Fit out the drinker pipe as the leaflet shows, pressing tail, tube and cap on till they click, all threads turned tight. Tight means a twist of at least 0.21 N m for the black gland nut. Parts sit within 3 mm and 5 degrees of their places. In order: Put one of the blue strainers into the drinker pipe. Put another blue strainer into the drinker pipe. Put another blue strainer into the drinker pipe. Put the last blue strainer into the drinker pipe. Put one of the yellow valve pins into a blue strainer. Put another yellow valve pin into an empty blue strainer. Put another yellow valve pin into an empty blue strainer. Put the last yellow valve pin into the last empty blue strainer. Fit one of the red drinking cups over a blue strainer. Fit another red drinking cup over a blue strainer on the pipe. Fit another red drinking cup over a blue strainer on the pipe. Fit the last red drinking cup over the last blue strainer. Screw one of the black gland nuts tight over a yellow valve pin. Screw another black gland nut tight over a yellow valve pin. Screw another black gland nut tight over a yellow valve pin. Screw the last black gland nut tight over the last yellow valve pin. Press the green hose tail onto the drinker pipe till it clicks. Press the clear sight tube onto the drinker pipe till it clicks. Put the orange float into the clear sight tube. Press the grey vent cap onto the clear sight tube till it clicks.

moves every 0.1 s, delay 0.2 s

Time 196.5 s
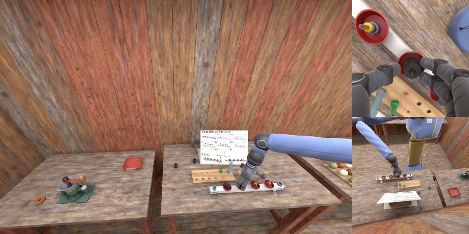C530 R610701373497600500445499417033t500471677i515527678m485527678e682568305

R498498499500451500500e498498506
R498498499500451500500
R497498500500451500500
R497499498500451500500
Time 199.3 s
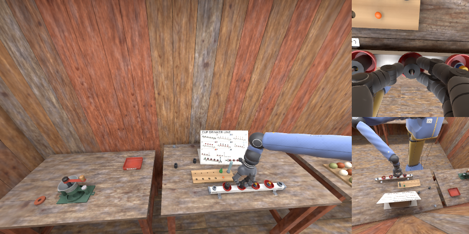C530 R609701372501600498599498487020t500478677i515520678m485522679e679567310

R500498500500550500500
R500498499501550500500
R501498499501550500500
R500498499500549500500e503500495
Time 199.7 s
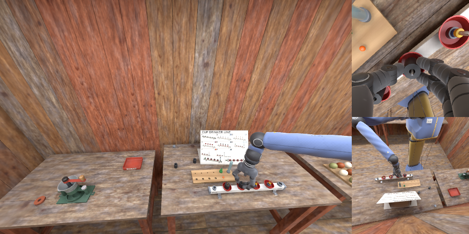C530 R609701373499600497564498423020t500479677i515520678m485521678e680567308

R500498499500549500500
R500498499500549499500
R500498499500549500500
R500498499500550500500
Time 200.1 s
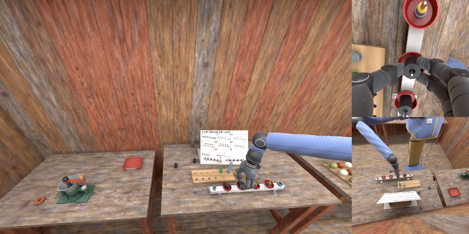C530 R609701373498600499497498400020t500479677i515520678m485521678e681567306

R500498498501549500500e503499495
R499498498501548499500
R499498499500547499500
R499498498500547500500
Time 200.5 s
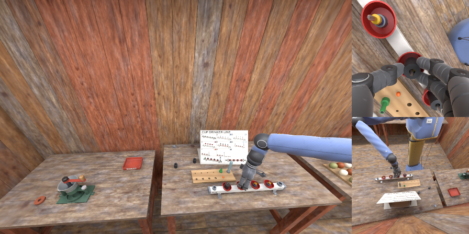C530 R610701373497600501432499427019t500479677i515520678m485521678e682567304

R499498498500547500500
R499498498501548500500
R499498499501548500500
R498498499500547500500e500499502
